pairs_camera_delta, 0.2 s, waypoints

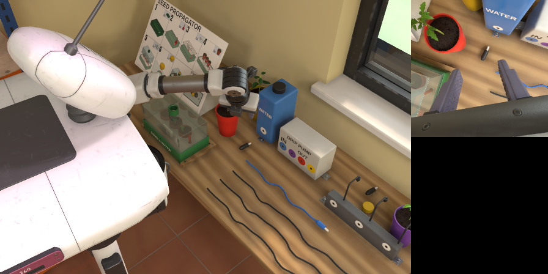R 113 -77 1440, 16 32 93, 95 22 -24, 52. Base. Camera 1217, -2 -68 -74

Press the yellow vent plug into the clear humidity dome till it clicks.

position x=+42 y=+15 z=-20 rotation rx=-3.0 ry=-6.4 rz=-4.7 | base forward=+0 left=+0 turn_left=+0.0
